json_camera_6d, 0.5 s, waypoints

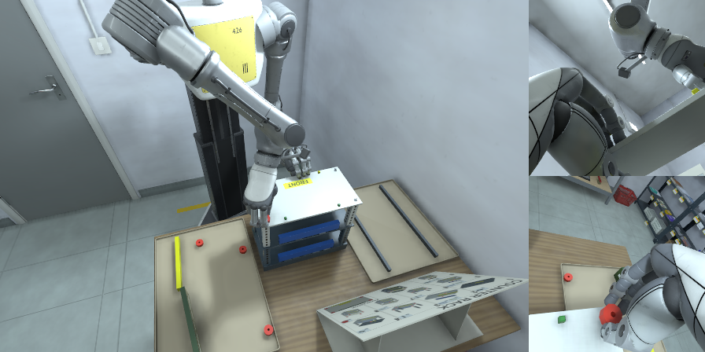R 1 110 729, 3 71 71, -37 66 -65, 18, tips 16 32 134, 26 67 136, 7 66 135, -11 44 63. L 116 1 844, 28 74 -61, 0 64 77, 25, tips 11 -2 133, 22 -42 120, 5 -43 116, -12 -42 113. Base. Camera 871, -2 -71 -71
{"right": {"position": [0.001, 0.110, 0.729], "rotation": [0.927, 0.248, -0.282, -0.374, 0.662, -0.649], "gripper": 0.018, "thumb": [0.016, 0.032, 0.134], "index": [0.026, 0.067, 0.136], "middle": [0.007, 0.066, 0.135], "ring": [-0.011, 0.044, 0.063]}, "left": {"position": [0.116, 0.001, 0.844], "rotation": [-0.961, 0.210, -0.179, -0.003, 0.640, 0.768], "gripper": 0.025, "thumb": [0.011, -0.002, 0.133], "index": [0.022, -0.042, 0.120], "middle": [0.005, -0.043, 0.116], "ring": [-0.012, -0.042, 0.113]}, "base": [0.000, 0.000, 0.000]}

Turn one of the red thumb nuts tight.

{"right": {"position": [0.004, 0.110, 0.731], "rotation": [0.127, 0.702, -0.701, -0.992, 0.103, -0.076], "gripper": 0.004, "thumb": [0.016, 0.041, 0.132], "index": [0.025, 0.062, 0.135], "middle": [0.007, 0.062, 0.134], "ring": [-0.011, 0.047, 0.060]}, "left": {"position": [0.117, 0.002, 0.846], "rotation": [-0.964, 0.203, -0.173, -0.002, 0.644, 0.765], "gripper": 0.024, "thumb": [0.010, -0.001, 0.134], "index": [0.021, -0.041, 0.120], "middle": [0.005, -0.043, 0.116], "ring": [-0.010, -0.038, 0.114]}, "base": [0.000, 0.000, 0.000]}
